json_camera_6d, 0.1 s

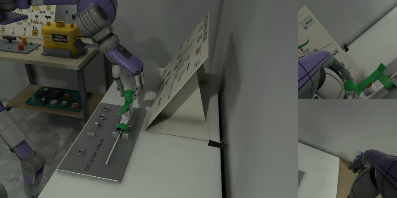R -293 -128 340, -2 83 56, 86 30 -41, 96, tips 15 -12 123, 21 106 124, 4 106 125, -13 107 122. L -60 -19 743, -2 83 56, -95 -19 25, 16, tips 21 -32 124, 24 -66 126, 5 -60 124, -10 -42 56. Camera 508, 3 -83 -56
{"right": {"position": [-0.293, -0.128, 0.340], "rotation": [0.506, -0.470, 0.723, 0.862, 0.299, -0.408], "gripper": 0.096, "thumb": [0.015, -0.012, 0.123], "index": [0.021, 0.106, 0.124], "middle": [0.004, 0.106, 0.125], "ring": [-0.013, 0.107, 0.122]}, "left": {"position": [-0.060, -0.019, 0.743], "rotation": [-0.314, 0.527, -0.790, -0.949, -0.193, 0.248], "gripper": 0.016, "thumb": [0.021, -0.032, 0.124], "index": [0.024, -0.066, 0.126], "middle": [0.005, -0.060, 0.124], "ring": [-0.010, -0.042, 0.056]}}

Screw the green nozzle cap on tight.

{"right": {"position": [-0.293, -0.128, 0.340], "rotation": [0.506, -0.470, 0.724, 0.862, 0.300, -0.408], "gripper": 0.096, "thumb": [0.015, -0.012, 0.123], "index": [0.021, 0.106, 0.124], "middle": [0.004, 0.106, 0.125], "ring": [-0.013, 0.107, 0.122]}, "left": {"position": [-0.059, -0.019, 0.744], "rotation": [-0.477, 0.483, -0.735, -0.879, -0.287, 0.382], "gripper": 0.001, "thumb": [0.015, -0.047, 0.119], "index": [0.022, -0.054, 0.122], "middle": [0.006, -0.056, 0.122], "ring": [-0.010, -0.042, 0.056]}}
